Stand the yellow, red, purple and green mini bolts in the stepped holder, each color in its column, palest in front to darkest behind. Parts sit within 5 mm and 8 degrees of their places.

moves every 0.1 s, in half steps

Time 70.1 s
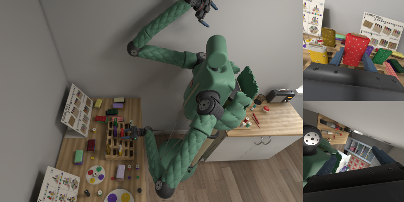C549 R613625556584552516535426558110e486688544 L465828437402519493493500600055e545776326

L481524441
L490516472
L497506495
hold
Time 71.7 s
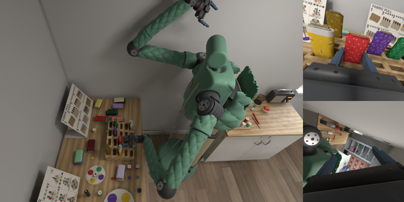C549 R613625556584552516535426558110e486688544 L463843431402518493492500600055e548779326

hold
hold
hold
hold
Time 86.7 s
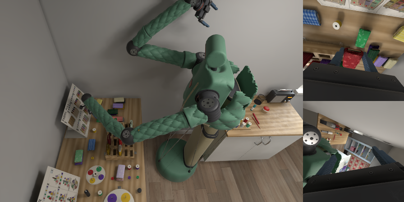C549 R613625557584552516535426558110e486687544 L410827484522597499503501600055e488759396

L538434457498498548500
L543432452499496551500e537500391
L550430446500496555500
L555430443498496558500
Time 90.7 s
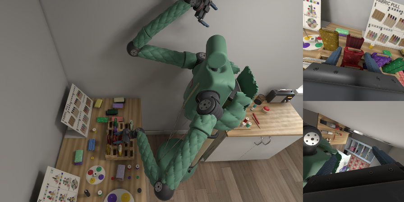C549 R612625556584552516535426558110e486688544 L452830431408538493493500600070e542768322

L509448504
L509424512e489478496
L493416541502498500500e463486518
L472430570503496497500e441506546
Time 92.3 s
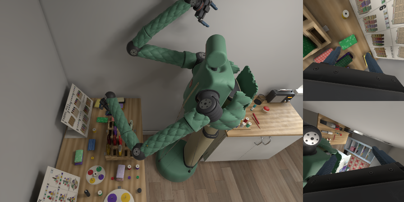C549 R613625557584552516535426558110e486687544 L418823496467594506424470558076e506787389

L446520608542468458500e476514641
L445520604542468458500e477506638
L446522598540468460500e480496633
L445526594539468463500e481484635
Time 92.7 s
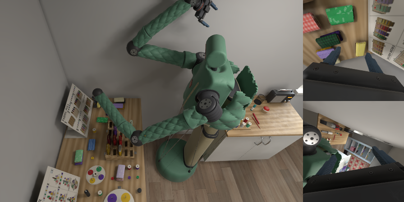C549 R613625557584552516535426558110e486687544 L407827518494595530406484531076e502789416

L449534583532474468500
L454544570527478476500
L464558551519484484500
L477566526509492494500
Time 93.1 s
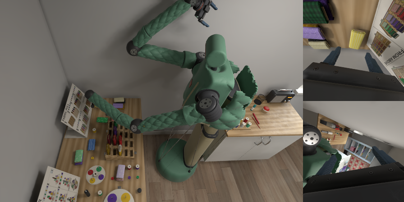C549 R613625557584552516535426558110e486687544 L397837533507588548401500514076e500785437

L488552509504496499500
L497530497
L501510494
hold
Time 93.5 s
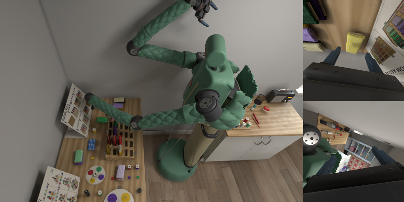C549 R613625557584552516535426558110e486687544 L395845535507587550401501512076e501784442

hold
hold
L503508495
L503522493
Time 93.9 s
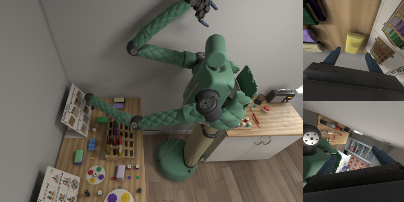C549 R613625557584552516535426558110e486687544 L395846535506587549401500512076e501784442

L504536491
L505540493
L505538493
L503530495
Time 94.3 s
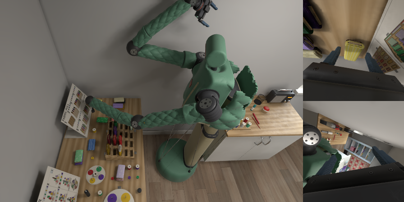C549 R613625557584552516535426558110e486687544 L395854534506587550401500512076e502785445

L503518497
L504508499500500500460
L504498499500500502460
L503494497500498502460
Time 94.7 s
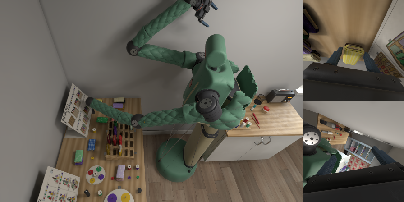C549 R613625557584552516535426558110e486687544 L395858534506587550401500512055e502785446

L503496495500498500460
L503494495500500500490
L503488497500500500490
L507478496500500500490
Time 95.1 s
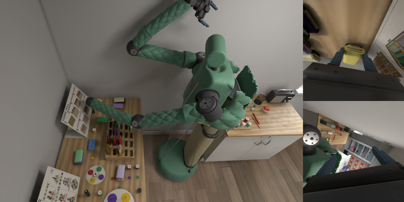C549 R613625557584552516535426558110e486687544 L395857534506587549401500511055e502785445

L518452496e493494485
L532428489
L553408478498502502500
L569404470497504505500
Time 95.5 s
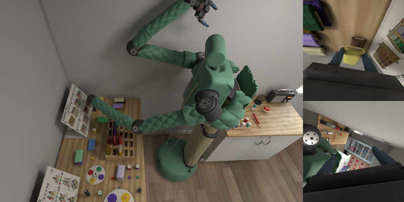C549 R613625557584552516535426558110e486687544 L401845532505587549401499512055e504791434

L579408460490510510500
L579420452483518516500
L583430441476524522500
L587434432470528529500e504494405
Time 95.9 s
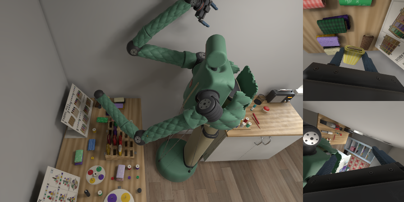C549 R613625557584552516535426558110e486687544 L417828523499592538403489523055e509797415

L591444421466530532500e504488397
L591450412465532534500e507482394
L591460404465532534500e513480391
L590466398465532534500e516474388
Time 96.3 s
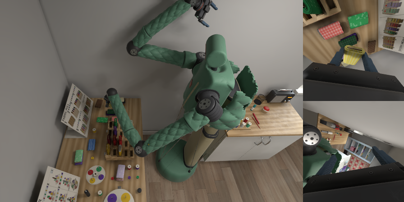C549 R613625557584552516535426558110e486687544 L436818505480596518416474547055e511794391

L589476394464532532500e520472385
L586482391465532534500e526468384
L581488386463534535500e533462380
L578492380461534537500e540456376
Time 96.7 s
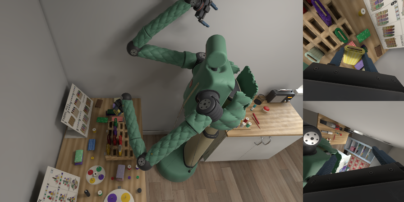C549 R613625556584552516535426558110e486688544 L453815483459591501437470571055e517788366

L574498379463532537500e549454379
L570504380463532537500e557452379
L563506379463532535500e566448381
L559510378463532535500e576444381
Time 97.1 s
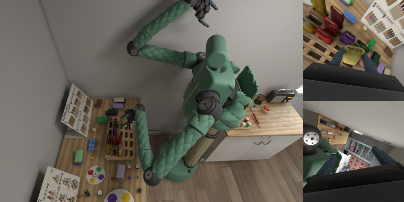C549 R613625556584552516535426558110e486688544 L467815458435576492463478590055e529777340

L551514380465532534500e584440387
L545516379467530534500e590436390
L538518377470526531500e594430397
L530522377477522526500e596428407
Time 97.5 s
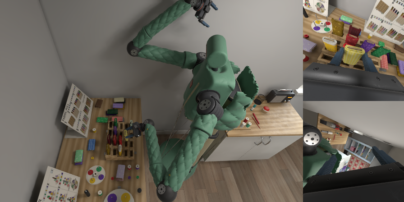C549 R613625556584552516535426558110e486688544 L476819432418556492487495599055e548764317

L516524388487512515500e578432427
L505528401493506506500
L498522435
L495516470
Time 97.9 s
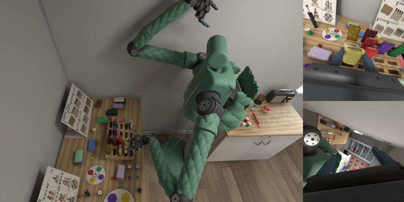C549 R613625556584552516535426558110e486689544 L477825412414550494494500600055e562752305

L498508492
hold
hold
hold
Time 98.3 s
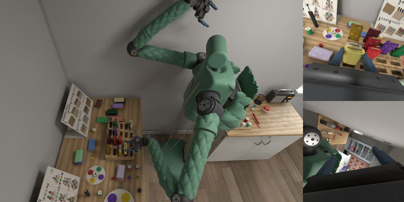C549 R613625557584552516535426558110e486689544 L476826411414550494493500600055e563752304

hold
hold
L503508503
L503518505
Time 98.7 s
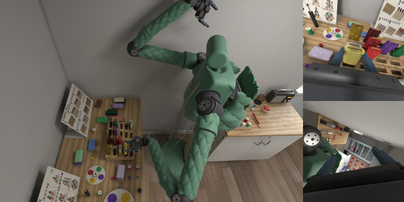C549 R613625556584552516535426558110e486688544 L477827411414550494493500600055e563752304

L505528505500498502500
L502534502
L502536502
L502532502
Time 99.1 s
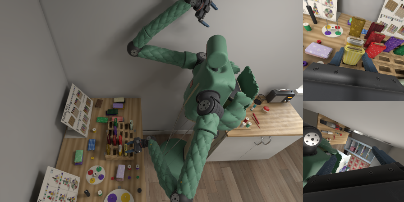C549 R613625556584552516535426558110e486688544 L477834411413550493492500600055e563756306

L500524502e488510509
L502516502
L502508502
L502504502500500500515
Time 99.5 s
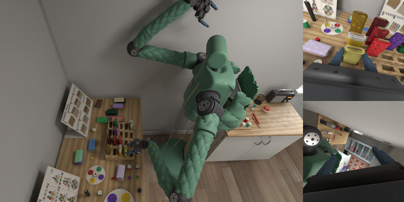C549 R613625556584552516535426558110e486688544 L477838411413549493492500600055e562758307

L502504502
hold
hold
L502494502
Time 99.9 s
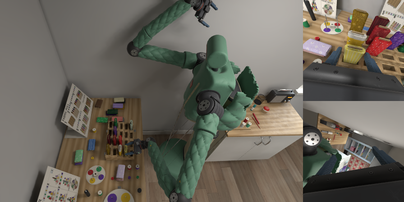C549 R613625556584552516535426558110e486689544 L477839411413550493492500600070e561758307

L505488503
L505476503
L507448505
L506420511
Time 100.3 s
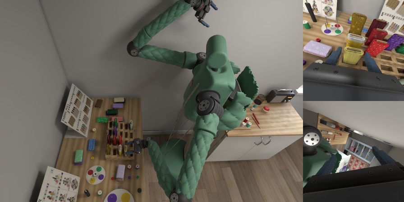C549 R613625556584552516535426558110e486688544 L477834412413550493492500600070e562756306

L496410538e475486506
L481418572e445512529
L468444605499500496500e417546559
L464476625500500490500e404566583
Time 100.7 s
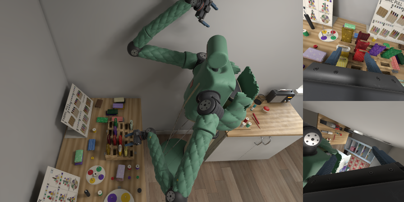C549 R613625556584552516535426558110e486689544 L474819424414551493492500600070e553758311

L466502633503498477500e396566597
L471514627504498462494e397554601
L477518626506498452500e399544606
L479520629508496445500e400540614
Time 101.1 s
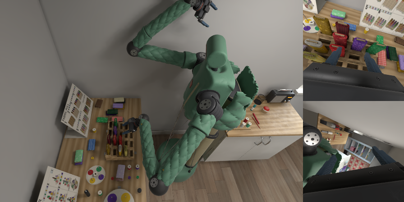C549 R612625557584552516535426558110e486688544 L467821450429570494491499600068e532770332

L481522629508496443500e406534621
L480524633508496443500e410534630
L481526635507498441500e421534634
L481524635509498441500e430532638
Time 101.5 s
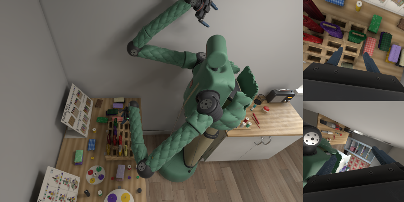C549 R613625556584552516535426558110e486688544 L463827477462592497488499599064e515777358

L481522629508496443500e442528638
L483520629508496445500e448528645
L482518631508496445500e456526651
L481518627508498445500e465522655
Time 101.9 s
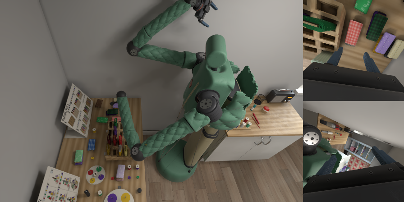C549 R613625557584552516535426558110e486688544 L458832504502600501484499599064e504783386

L480516623507498449500e471514658
L477516620506498454500e476506659
L471518621505498468500e480496658
L464520623504498481500e482482660
